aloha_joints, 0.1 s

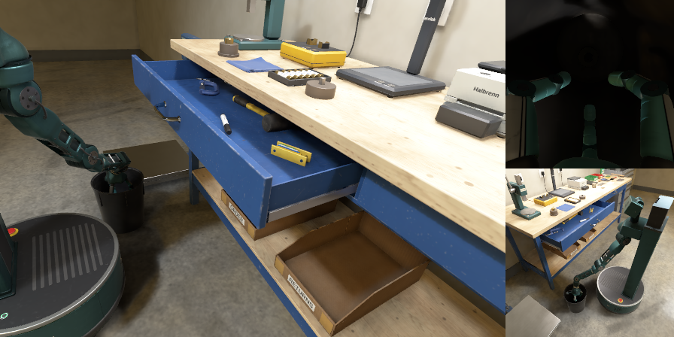R joints -48 29 37 45 -55 93, 335 375 179, 0 0 -100, 37 -93 0, 60, tips 0 -38 152, 33 19 152, -33 19 152. Torso joints 199. Camera 194 -991 1138, 48 71 -51, 85 -52 9
[-0.833, 0.498, 0.645, 0.783, -0.959, 1.619, 0.40, 0.000, -0.038, 0.152, 0.033, 0.019, 0.152, -0.033, 0.019, 0.152, 0.199]

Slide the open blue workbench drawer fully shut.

[-0.833, 0.498, 0.645, 0.783, -0.960, 1.619, 0.46, 0.000, -0.042, 0.152, 0.036, 0.021, 0.152, -0.037, 0.021, 0.152, 0.198]
